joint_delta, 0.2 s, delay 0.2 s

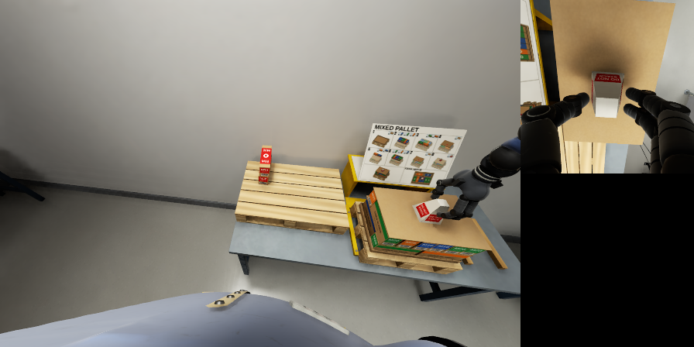R joints 114 73 -130 104 -72 3 -65, 639 -617 356, 0 0 -100, -100 -6 0, 60, tips 0 -42 177, 15 40 178, -15 40 178. Torso joints 903. Base. Camera 132 5 994, 63 13 -76, 20 -98 -1

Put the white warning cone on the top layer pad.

R544512541552423517540550t500475500i500525500m500525500 B500500500
